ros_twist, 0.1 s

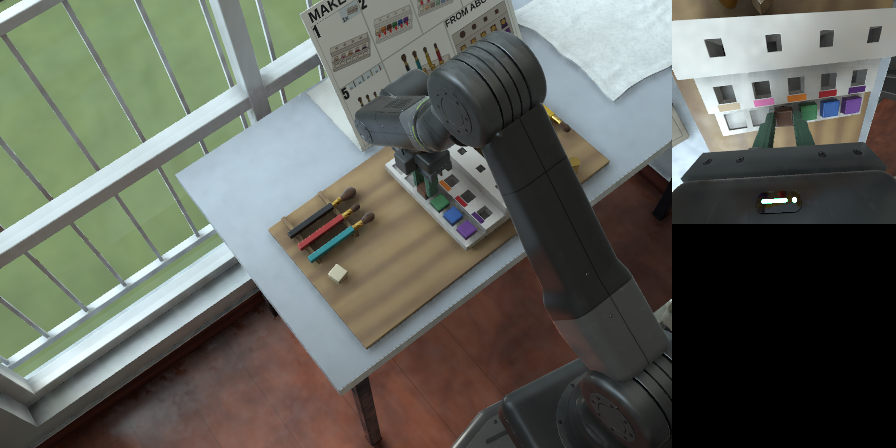R 578 35 49, -15 -3 -99, -97 -21 16, 25. Base. Camera -56 379 1251, 46 -12 -88, -42 -90 -10

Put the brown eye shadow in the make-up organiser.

twist: {linear: {x: 0.001, y: 0.003, z: -0.018}, angular: {x: 0.00, y: 0.00, z: 0.00}}
gripper: {position: 0.000}
cmd_vel: {linear: {x: 0.000, y: 0.000}, angular: {z: 0.00}}
